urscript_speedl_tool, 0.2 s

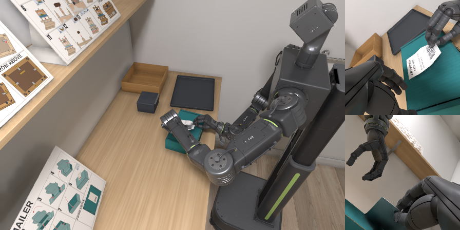R 127 852 834, -87 42 26, -40 -91 12, 0, tips 12 36 103, 18 44 105, 3 44 105, -11 40 101, -23 40 92. L 16 821 753, 1 100 1, -3 1 -100, 34, tips 12 -16 105, 18 -62 105, 3 -63 105, -11 -64 102, -23 -65 92. Base. Camera 1763, 1 69 73, 100 -1 0

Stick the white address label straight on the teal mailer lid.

speedl(in_tool([0.003, -0.003, 0.000, 0.00, 0.00, 0.00]), a=5) # right
rq_move(255) # right
set_thumb([0.000, 0.000, 0.000]) # right
set_index([0.000, 0.000, 0.000]) # right
set_middle([0.000, 0.000, 0.000]) # right
set_ring([0.000, 0.000, 0.000]) # right
set_little([0.000, 0.000, 0.000]) # right
speedl(in_tool([0.000, 0.000, 0.000, 0.00, 0.00, 0.00]), a=5) # left
rq_move(147) # left
set_thumb([0.000, 0.000, 0.000]) # left
set_index([0.000, 0.000, 0.000]) # left
set_middle([0.000, 0.000, 0.000]) # left
set_ring([0.000, 0.000, 0.000]) # left
set_little([0.000, 0.000, 0.000]) # left
set_base([0.000, 0.000, 0.00])
